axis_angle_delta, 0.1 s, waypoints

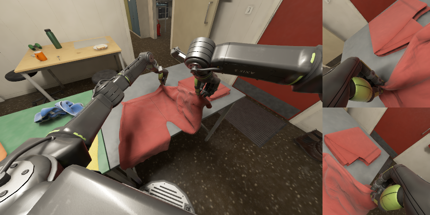R 508 -25 1012, 0 1 -100, 85 -52 -1, 0, tips 16 44 122, 21 57 125, 4 55 124, -13 53 122, -28 54 109. L 713 207 876, 0 0 -100, -83 55 0, 0, tips 15 -39 125, 25 -50 125, 3 -50 125, -13 -47 122, -28 -48 109. Base. Head 18 48. Camera 106 19 1328, 63 21 -75, 31 -95 -1

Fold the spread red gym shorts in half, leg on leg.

right position: -0.6 0.4 0.4; rotation: -0.55 -0.79 -0.27 0.4; thumb: 0.2 1.5 -0.7; index: -0.1 -1.1 -0.4; middle: 0.0 -0.4 -0.2; ring: 0.0 0.0 0.0; little: 0.0 0.0 0.0
left position: -0.4 0.5 0.2; rotation: -0.66 -0.75 0.05 0.4; gripper: 0.0; thumb: 0.3 -2.6 -1.1; index: -0.5 1.4 -0.6; middle: 0.1 0.4 -0.2; ring: 0.0 -0.1 0.0; little: 0.0 0.0 0.0
base: -4.7 3.9 0.0
head: 0.5 0.1
